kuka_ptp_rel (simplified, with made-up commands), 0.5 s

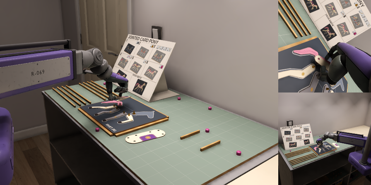R joints -39 86 25 -19 -50 16, 556 359 57, 11 -12 -99, 89 46 4, 6, tips 18 28 105, 18 66 105, 6 32 74, -8 29 67, -17 31 59. Torso joints 697. Base. Camera 206 -639 452, 39 86 -33, 91 -41 0

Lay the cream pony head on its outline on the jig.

PTP_REL {A1 15.18, A2 -0.82, A3 -0.7, A4 35.85, A5 -0.04, A6 -60.10}
GRIP(0.0)
